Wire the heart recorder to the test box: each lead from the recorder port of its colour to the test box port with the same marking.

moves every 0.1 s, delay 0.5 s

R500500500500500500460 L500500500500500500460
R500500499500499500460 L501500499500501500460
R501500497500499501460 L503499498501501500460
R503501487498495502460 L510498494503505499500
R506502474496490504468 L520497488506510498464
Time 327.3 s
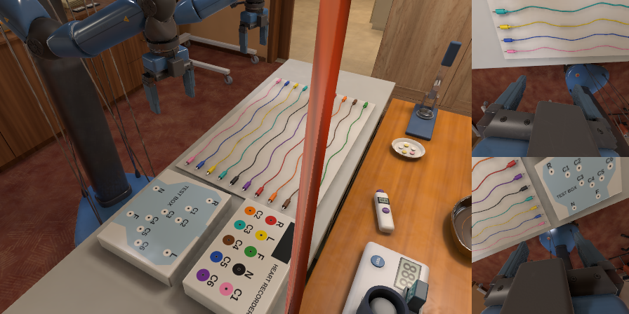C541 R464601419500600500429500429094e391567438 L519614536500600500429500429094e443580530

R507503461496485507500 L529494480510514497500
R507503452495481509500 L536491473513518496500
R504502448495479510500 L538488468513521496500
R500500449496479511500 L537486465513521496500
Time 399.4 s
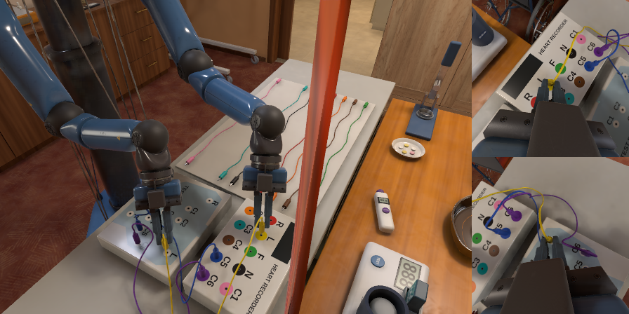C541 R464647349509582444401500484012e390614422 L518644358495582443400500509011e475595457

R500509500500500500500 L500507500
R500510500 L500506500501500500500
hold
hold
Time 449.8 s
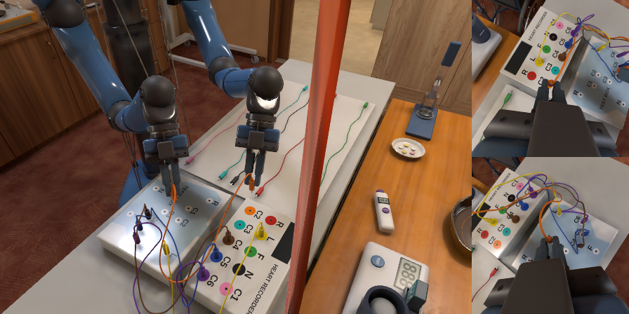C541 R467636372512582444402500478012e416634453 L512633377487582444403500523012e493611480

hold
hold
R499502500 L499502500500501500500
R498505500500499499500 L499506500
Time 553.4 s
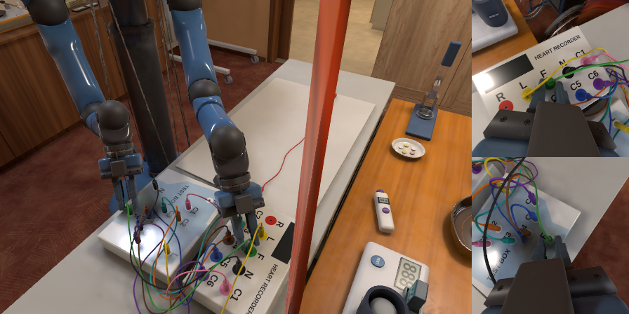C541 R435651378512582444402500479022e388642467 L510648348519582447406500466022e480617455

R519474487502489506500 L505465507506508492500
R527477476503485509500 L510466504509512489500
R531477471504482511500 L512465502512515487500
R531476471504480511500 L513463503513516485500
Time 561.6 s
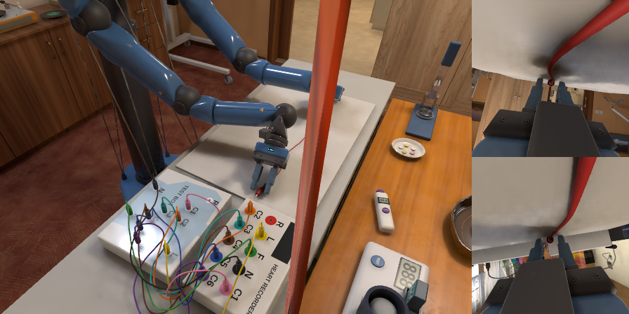C541 R519661399467557425591500459031e463629469 L602661530546558568417500556031e511628539

hold
hold
hold
hold
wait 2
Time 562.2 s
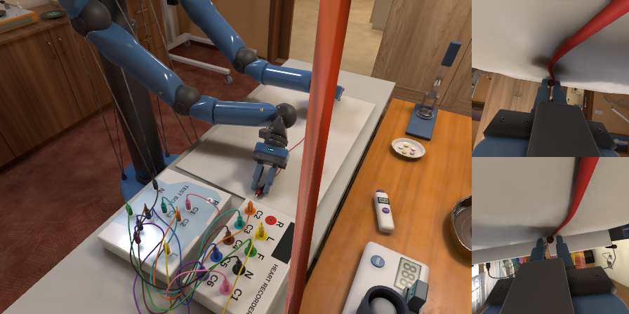C541 R519661399467557425591500459013e463629469 L602661530546557568418500557012e511628539

R501499500 L500499500
R501496501 L499496498
R503486505 L497486495
R505477508 L496476492
R507471510500501497500 L496473488498500499500
R508471511500503493500 L498475484495500499500
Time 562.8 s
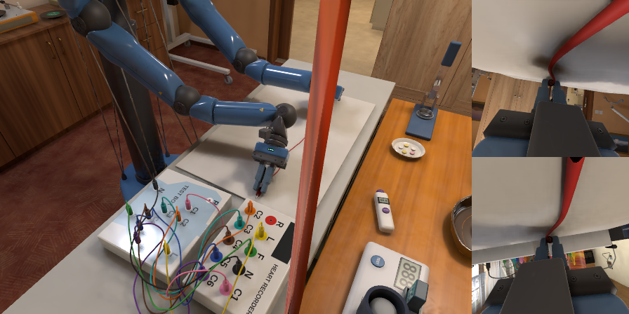C541 R519661400467557425591500459012e463629469 L602661530546558568417500556012e511628539

R509477510499506487500 L504483480490500498500
R510484509499509482500 L510492477486500497500
R511488508499510478500 L513498475484500497500
R511490508499510477500 L513499473482499497500
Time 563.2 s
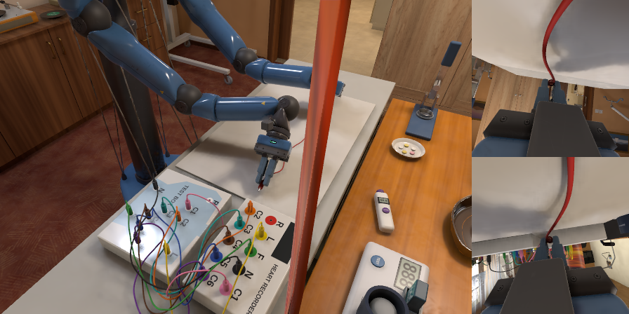C541 R522650403468558425591497458012e465628470 L600651526547559566418502557012e511626537

R510490509500511477500 L512498472481499497500
R510489509501512477500 L511496472481499497500
R510488509501512477500 L510495471480498498500
R510488509501511477500 L509493470480497498500
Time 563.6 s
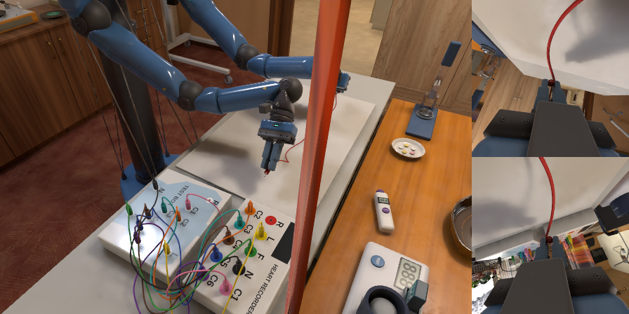C541 R526644407476565428580471447012e466626471 L605648515549570553418517554012e514620534

R510487510502511477500 L508492469480497499500
R509486511503512477500 L507490469480497499500
R509486511504512477500 L506487469479496500500
R509485511504512477500 L505486468479495501500
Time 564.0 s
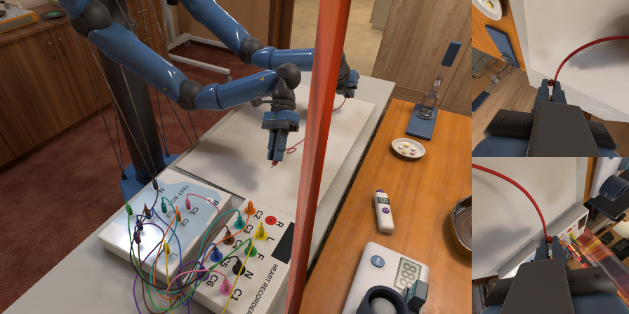C541 R530640411486572432558450436012e466626472 L609647504550579534417533546012e518614533

R509484511505513478500 L504484468479495501500
R509484512506513478500 L504481468479495502500
R509483513507512478500 L503479469478494503500
R508483513507512479500 L502477469478494503500
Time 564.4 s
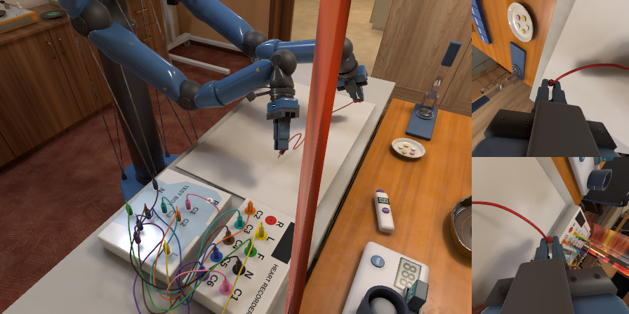C541 R535634415501577436525438426012e466626472 L612642490550586512415545529012e521607531

R507482514508512479500 L501475470478494504500
R506481514509512478500 L501472470478493505500
R506481515510512479500 L500470471478493506500
R506481515510511480500 L499468472478493506500
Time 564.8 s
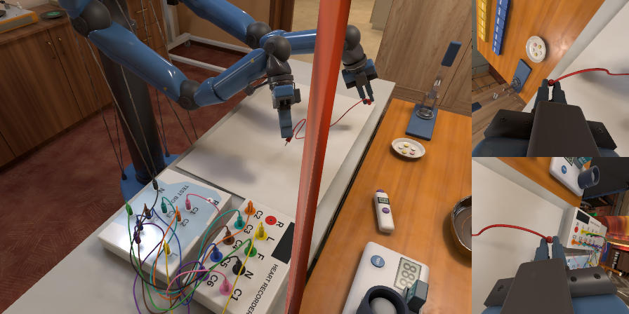C541 R539627421516579441489442419012e466626473 L614634476547587488412548505012e524599530

R505479515511511480500 L499466473478493507500
R504479516512511480500 L499465474479493508500
R503482514511509483500 L499467478481494508500
R501486511509507487500 L498473483485496506500
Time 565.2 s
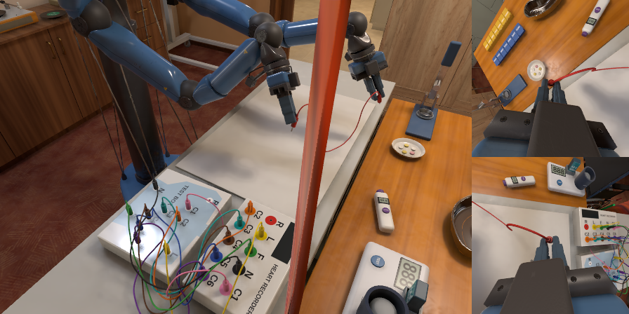C541 R542618428533579448454465418012e466626473 L614621461543581461410537478012e526591530

R501491507505505491500 L499483490490497504500
R501495503502502496500 L500492496
R500498501501501499500 L500497499498500500500
L500499500499500500500
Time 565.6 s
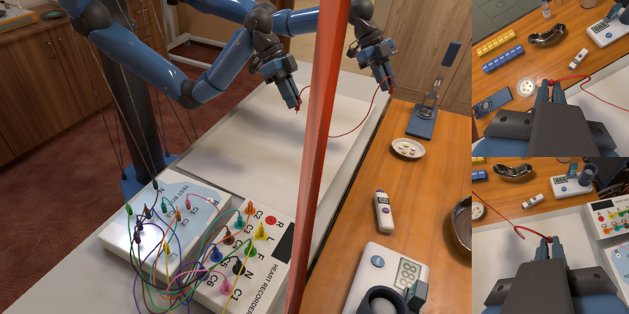C541 R544609434547575455436494423012e467626474 L614606450539571442410517461012e528582530

hold
hold
L499499500
hold
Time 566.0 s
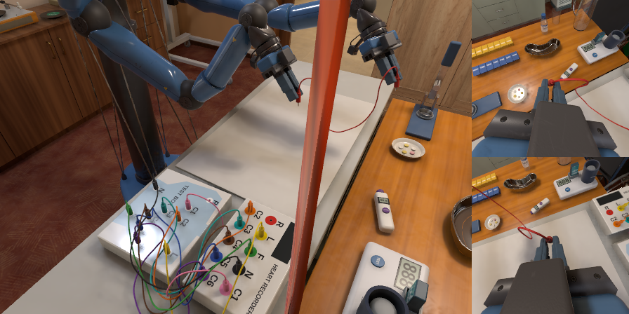C541 R544607435550574456433501426012e467626474 L614603448538568438410512458012e528581530

hold
L499499499
R499500499
hold
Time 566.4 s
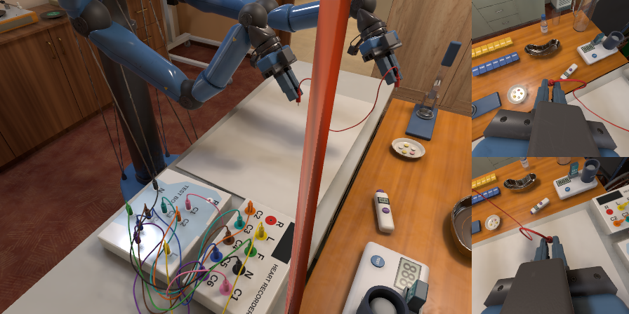C541 R544607435550574456433501426012e467626474 L614603448538568438410512458012e528581530

hold
hold
B500500499
B500499492
B501497479
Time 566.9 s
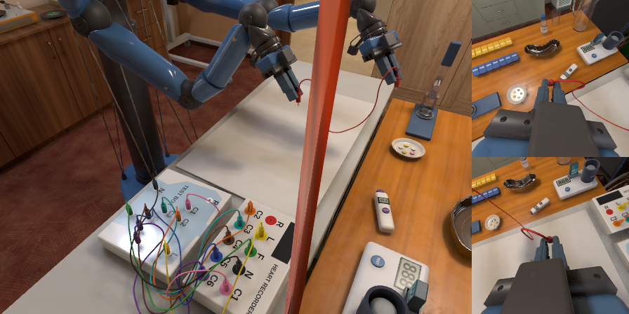C541 R544608435550574456433501426012e466626474 L614603448538568438410512458012e528581530

B502495465
R499500498 B502494453
B502493444
B503491436
B503490431
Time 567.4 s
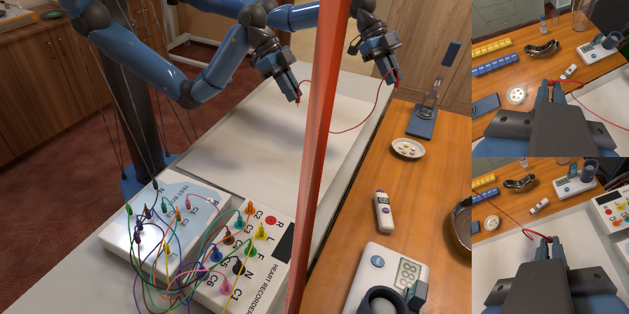C541 R542607433549574455432500427012e464626472 L612603445537568437409511460012e527581526

B502491428
B502491428
B503491430
B503492436
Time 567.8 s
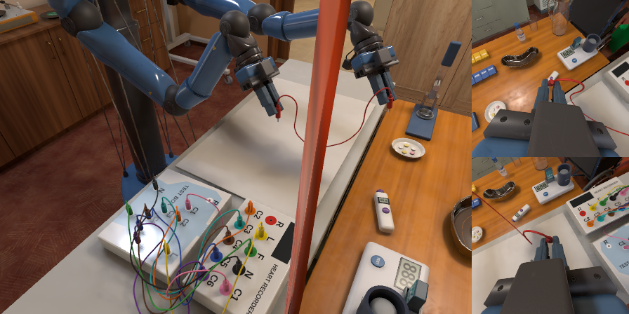C541 R522608411542574448421501438012e450626460 L593603411527568432404512474012e521581503

B502493444
B502494454
B501495466
B501497479
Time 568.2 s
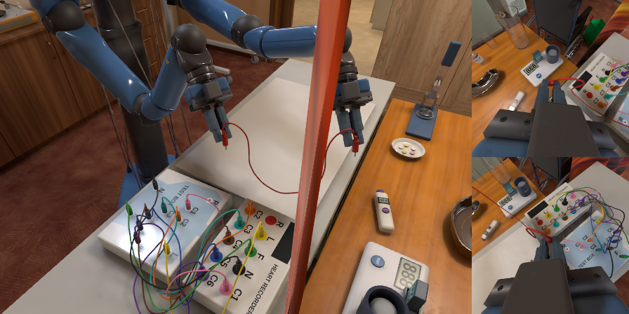C541 R483608382528574439409501459012e428626449 L551603365509568428401512498012e507581475

hold
hold
B500500500
hold
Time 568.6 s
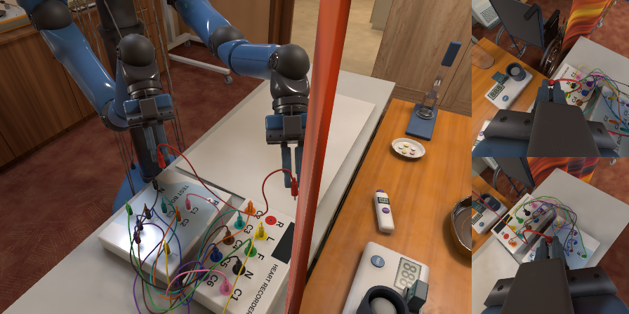C541 R459608371520574436404501472012e412626445 L524603345500568427401512511012e494581459

R500501499 L497501500
R504504497501500500500 L496505502502500500500
R515512495503500501500 L494515507505501502500
R526520493505499502500 L493525511507503503500
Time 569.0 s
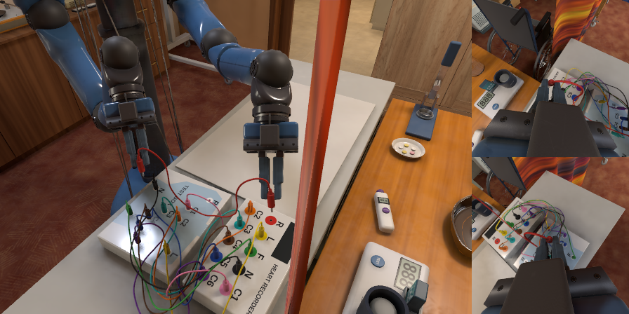C541 R455608370518574435403501474012e411626444 L520603342498568427402512514012e493581458

R533528493506499502500 L492533516509503504500
R536531497506499502500 L492534519511503504500
R533526508504499501500 L498528522509503503500
R528518519502499500500 L507519524506502502500
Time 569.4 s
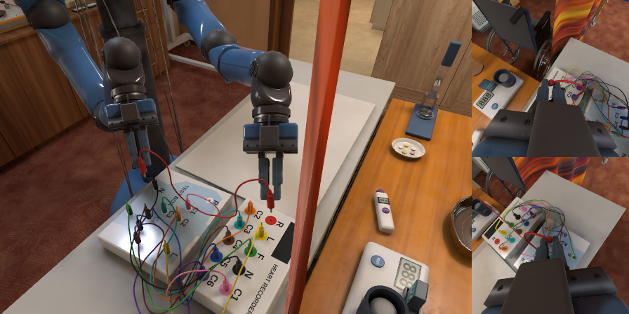C541 R457610368517576437403501475012e412625444 L518606343496571429402510515012e492582458

R525512529501500500500 L514512527503501502500
R523508534 L517507529
R521508535 L517508529501501500500
R517510532 L514510527502501500500
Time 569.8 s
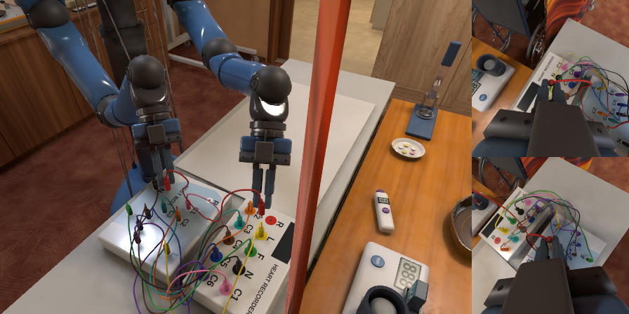C541 R470621366515581443404499473012e416622445 L515619350490579439402503520012e493590459

R511514523 L510514520
R507517514 L505518512
R503517506 L502518506
R501516502 L501516502
